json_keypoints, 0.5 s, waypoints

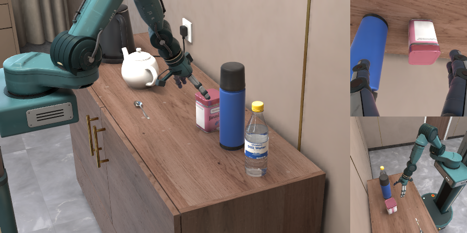R 535 40 173, 47 10 -88, -23 97 -1, 106, tips 0 -63 122, 10 62 123, -10 62 123. Camera -95 -1437 899, 32 83 -45, 93 -38 -4
{"arm": {"points": [478.8, 27.2, 278.1, 549.3, -21.5, 173.1, 520.2, 101.0, 172.3], "thumb": [0.0, -63.5, 122.3], "index": [9.7, 62.4, 123.3], "middle": [-9.7, 62.4, 123.3]}}

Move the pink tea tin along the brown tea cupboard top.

{"arm": {"points": [482.2, 77.8, 249.5, 563.0, 28.3, 152.6, 540.0, 152.1, 152.0]}}
